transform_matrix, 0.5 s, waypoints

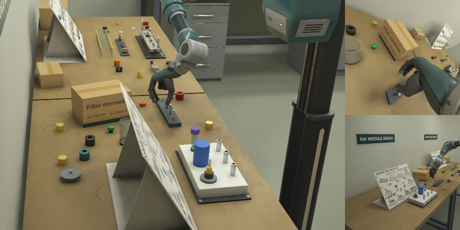R 425 -129 97, 0 -1 -100, 65 -76 1, 31, tips 15 23 124, 24 70 125, 6 70 125, -10 40 66, -21 39 60. Base. Camera 891 1407 803, -28 -86 -43, -95 29 5
matrix: 0.762 0.648 0.002 0.425 0.648 -0.762 -0.014 -0.129 -0.008 0.012 -1.000 0.097; gripper: 0.031; thumb: 0.015 0.023 0.124; index: 0.024 0.070 0.125; middle: 0.006 0.070 0.125; ring: -0.010 0.040 0.066; little: -0.021 0.039 0.060
base: 0.000 0.000 0.000

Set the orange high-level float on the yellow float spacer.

matrix: 0.979 0.205 0.005 0.447 0.205 -0.979 -0.001 -0.301 0.004 0.002 -1.000 0.053; gripper: 0.032; ring: -0.010 0.040 0.065
